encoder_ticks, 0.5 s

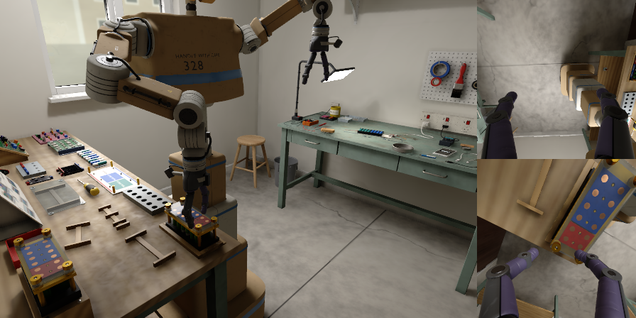R joints 70 36 -95 84 -71 -15 20, 390 -288 918, 1 0 -100, -45 89 -1, 59, tips 0 -38 146, 0 38 146. L joints 135 39 -116 108 -84 33 -117, 362 304 1242, 0 0 -100, 0 -100 0, 126, tips 0 75 146, 0 -74 147. Torso joints 666. Base. Camera 984 -708 1371, -67 65 -36, 70 72 0
2850,2454,962,3001,1241,1882,2275,59,0,-38,146,0,38,146,3581,2496,725,3277,1093,2421,712,126,0,75,146,0,-74,147,666,0,0,2048

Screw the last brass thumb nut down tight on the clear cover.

3071,2543,796,3368,1230,1941,2556,60,0,-38,146,0,38,146,3582,2496,726,3276,1092,2422,711,126,0,75,146,0,-74,147,666,0,0,2048
